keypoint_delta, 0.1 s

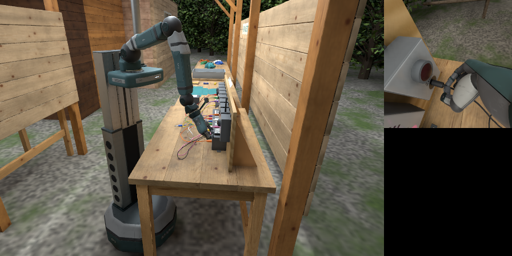R 117 505 1078, 68 69 25, -9 41 -91, 0, tips 18 38 106, 19 53 108, 6 44 71. Base. Camera 1509, 0 39 92, 100 -1 0

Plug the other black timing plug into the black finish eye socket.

R505499499500498504499502496t502516490i504482488m500500498 B500500500
